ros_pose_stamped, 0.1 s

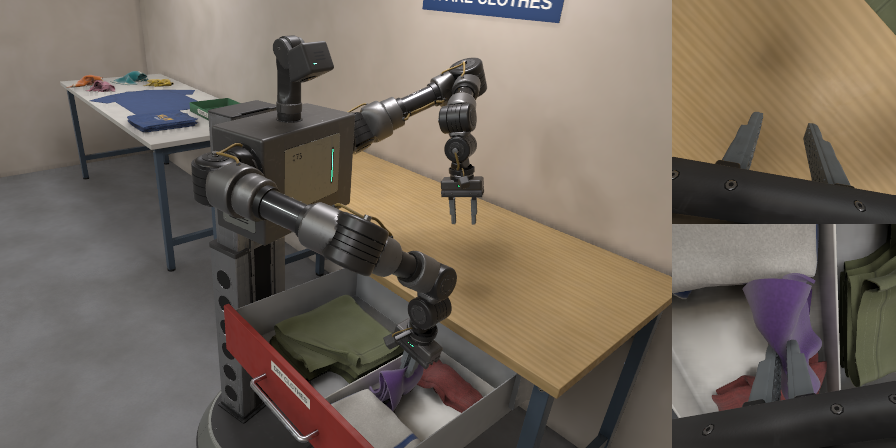R 495 -62 112, -19 5 -98, -96 19 20, 8. L 424 324 359, 20 0 -98, -94 -27 -20, 45. Base. Camera 917 -947 968, -54 72 -44, 79 61 4
right_pose: {position: {x: 0.4947, y: -0.0618, z: 0.1122}, orientation: {x: 0.633, y: -0.768, z: -0.080, w: 0.058}}
right_gripper: {position: 0.0081}
left_pose: {position: {x: 0.4243, y: 0.3236, z: 0.3585}, orientation: {x: -0.793, y: 0.601, z: -0.080, w: 0.063}}
left_gripper: {position: 0.0446}
base: {forward: 0.0000, left: 0.0000, turn_left: 0.000}

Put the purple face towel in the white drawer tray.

right_pose: {position: {x: 0.4994, y: -0.0686, z: 0.1109}, orientation: {x: 0.639, y: -0.762, z: -0.083, w: 0.061}}
right_gripper: {position: 0.0049}
